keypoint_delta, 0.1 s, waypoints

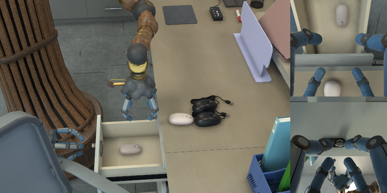R -312 1207 1011, 98 19 6, 9 -69 71, 40, tips 0 -30 179, 30 0 178, 0 30 179, -29 0 179. L -39 1015 1041, 0 100 0, -74 0 68, 96, tips 0 58 179, 57 0 179, 0 -58 179, -58 0 179. Camera 1818, -1 67 74, 100 2 0

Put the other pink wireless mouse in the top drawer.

R501499500498502501499502501t500500499i501500500m499499499r500501499 L631487489508500502490501496i500500500m500500500r500500500
